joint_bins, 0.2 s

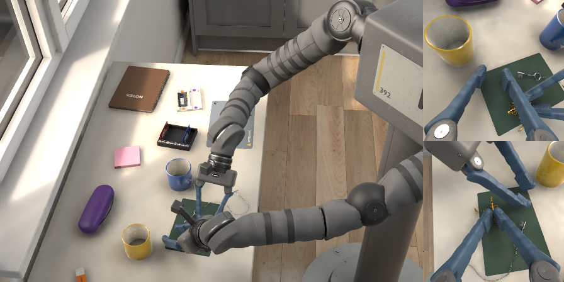R joints 27 37 -33 109 -159 72 -18, 612 -157 21, 61 40 -68, 60 -80 7, 1. L joints 63 -11 -45 32 -128 72 -78, 690 -184 21, 12 -70 -70, -99 -17 0, 30. Camera 1100 642 1289, -39 -59 -71, -80 59 -5

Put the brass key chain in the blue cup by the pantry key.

128 128 128 128 128 128 128 0 128 128 128 128 128 128 128 62
